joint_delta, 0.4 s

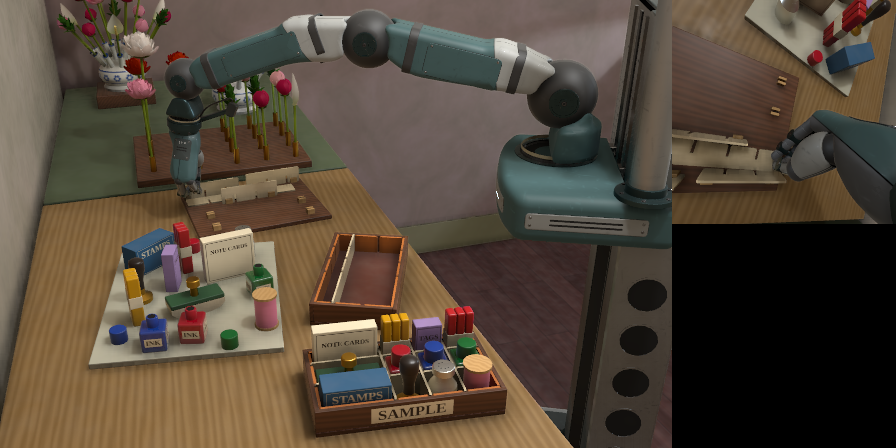R joints 0 69 40 63 -92, 756 -40 53, 12 -60 -79, 7 80 -60, 0, tips 14 43 123, 22 52 125, 4 51 125. Torso joints 618. Base. Camera 190 1269 637, 18 -88 -44, -98 -19 -2

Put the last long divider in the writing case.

R504497505469627500t501502499i499498500m501499500 B500500500
